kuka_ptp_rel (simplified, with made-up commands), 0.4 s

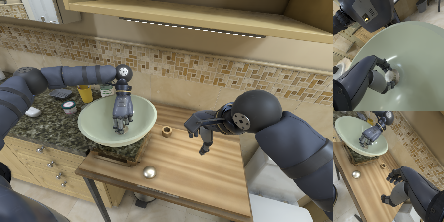R joints 115 65 -86 125 101 -70 21, 428 -177 1134, 1 0 -100, 73 68 0, 47, tips 15 15 124, 21 78 125, 4 78 125, -13 79 122, -27 80 110. L joints 94 37 -93 84 130 -97 -100, 472 151 995, -1 -1 -100, 86 51 -1, 30, tips 15 -24 124, 24 -69 125, 6 -69 125, -10 -43 56, -22 -42 51. Torso joints 672. Camera 107 -207 1481, 72 31 -62, 44 -89 7

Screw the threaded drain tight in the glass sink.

R: PTP_REL {A1 0.64, A2 -0.45, A3 0.39, A4 -0.67, A5 0.79, A6 -0.71, A7 -0.09}
R: GRIP(47.5)
L: PTP_REL {A1 8.41, A2 -9.66, A3 -12.05, A4 -2.61, A5 -1.34, A6 -10.11, A7 -32.42}
L: GRIP(14.7)
SET_torso({t1 -6.5})
